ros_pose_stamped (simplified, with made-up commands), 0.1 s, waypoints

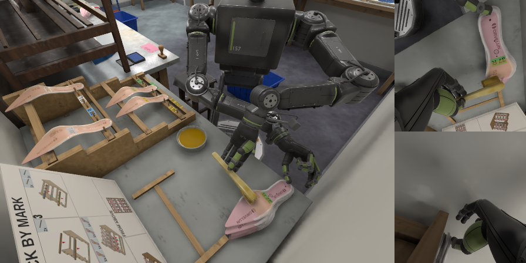R 578 219 832, 96 -1 -27, 4 99 10, 39, tips 15 20 124, 24 74 126, 6 74 125, -9 40 66, -21 39 60. L 612 10 886, 87 -39 -29, 28 -9 96, 3, tips 12 -39 123, 21 -55 127, 4 -58 126, -12 -58 121, -28 -65 110. Base. Camera 928 -15 1387, -65 -16 -75, -23 97 -1
right_pose: {position: {x: 0.5780, y: 0.2185, z: 0.8317}, orientation: {x: 0.045, y: 0.794, z: 0.026, w: 0.605}}
right_gripper: {position: 0.0394}
right_thumb: {thumb_x: 0.0150, thumb_y: 0.0197, thumb_z: 0.1242}
right_index: {index_x: 0.0236, index_y: 0.0740, index_z: 0.1256}
right_middle: {middle_x: 0.0061, middle_y: 0.0742, middle_z: 0.1253}
right_ring: {ring_x: -0.0095, ring_y: 0.0400, ring_z: 0.0661}
right_little: {little_x: -0.0210, little_y: 0.0390, little_z: 0.0595}
left_pose: {position: {x: 0.6121, y: 0.0097, z: 0.8860}, orientation: {x: 0.667, y: 0.447, z: 0.316, w: 0.506}}
left_gripper: {position: 0.0031}
left_thumb: {thumb_x: 0.0116, thumb_y: -0.0387, thumb_z: 0.1226}
left_index: {index_x: 0.0213, index_y: -0.0552, index_z: 0.1268}
left_middle: {middle_x: 0.0039, middle_y: -0.0583, middle_z: 0.1256}
left_ring: {ring_x: -0.0119, ring_y: -0.0582, ring_z: 0.1211}
left_little: {little_x: -0.0280, little_y: -0.0647, little_z: 0.1096}
base: {forward: 0.0000, left: 0.0000, turn_left: 0.000}

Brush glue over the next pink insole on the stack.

right_pose: {position: {x: 0.5784, y: 0.2166, z: 0.8257}, orientation: {x: 0.048, y: 0.801, z: 0.029, w: 0.596}}
right_gripper: {position: 0.0402}
right_thumb: {thumb_x: 0.0271, thumb_y: 0.0186, thumb_z: 0.1245}
right_index: {index_x: 0.0236, index_y: 0.0745, index_z: 0.1256}
right_middle: {middle_x: 0.0059, middle_y: 0.0744, middle_z: 0.1253}
right_ring: {ring_x: -0.0095, ring_y: 0.0400, ring_z: 0.0660}
right_little: {little_x: -0.0214, little_y: 0.0390, little_z: 0.0591}
left_pose: {position: {x: 0.6106, y: 0.0072, z: 0.8840}, orientation: {x: 0.668, y: 0.446, z: 0.317, w: 0.505}}
left_gripper: {position: 0.0000}
left_thumb: {thumb_x: 0.0145, thumb_y: -0.0515, thumb_z: 0.1185}
left_index: {index_x: 0.0202, index_y: -0.0474, index_z: 0.1238}
left_middle: {middle_x: 0.0039, middle_y: -0.0580, middle_z: 0.1255}
left_ring: {ring_x: -0.0113, ring_y: -0.0528, ring_z: 0.1187}
left_little: {little_x: -0.0280, little_y: -0.0646, little_z: 0.1096}
base: {forward: 0.0004, left: 0.0000, turn_left: 0.001}
